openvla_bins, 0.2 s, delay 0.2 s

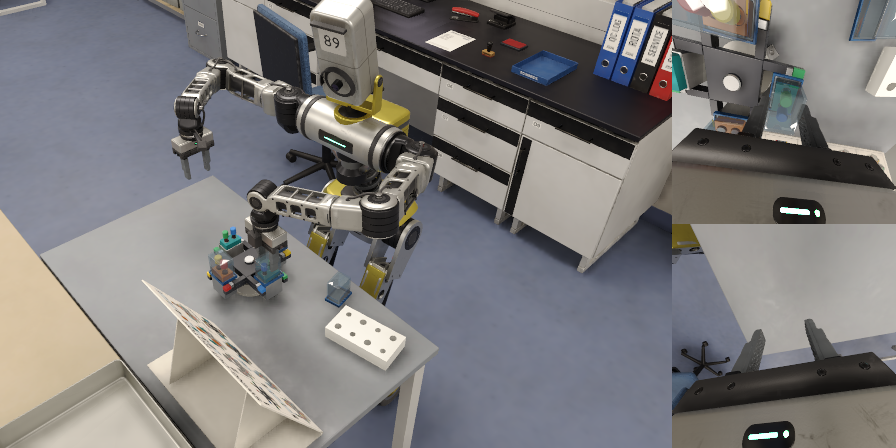R -410 -158 1782, -2 77 64, -72 43 -54, 56. L -174 95 1540, -2 77 63, 69 47 -55, 40. Base. Camera 1202, 2 -77 -64

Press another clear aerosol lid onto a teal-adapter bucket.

128 128 128 128 128 128 130 128 124 125 128 128 128 57 128 128 128
